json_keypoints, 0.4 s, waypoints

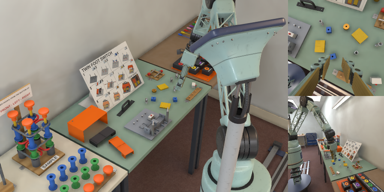R 606 -547 105, 17 21 -96, 27 -95 -15, 42. Base. Camera -325 1177 1443, 46 -66 -59, -82 -57 1
{"arm": {"points": [585.2, -572.1, 220.6, 597.1, -518.1, 109.8, 614.1, -576.7, 100.2]}, "base": [0.0, 0.0, 0.000]}

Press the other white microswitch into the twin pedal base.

{"arm": {"points": [515.3, -729.2, 174.5, 571.1, -666.6, 83.3, 596.5, -722.8, 81.1]}}
